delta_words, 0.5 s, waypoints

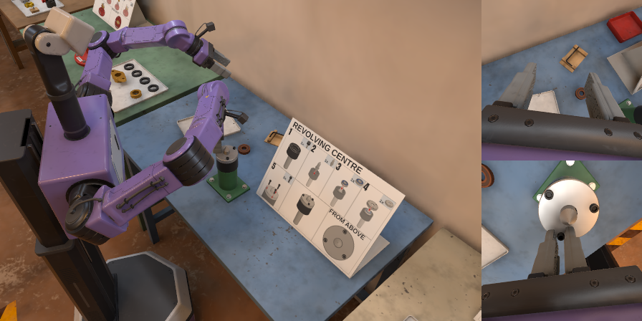R -87 905 958, 0 100 0, 5 0 -100, 13. L -61 782 1237, 76 65 4, 6 0 -100, 68. Base. Camera 1883, -1 71 70, 100 1 0

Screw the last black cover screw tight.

R right 3 away 1 ccw 76 L right 0 B500500500
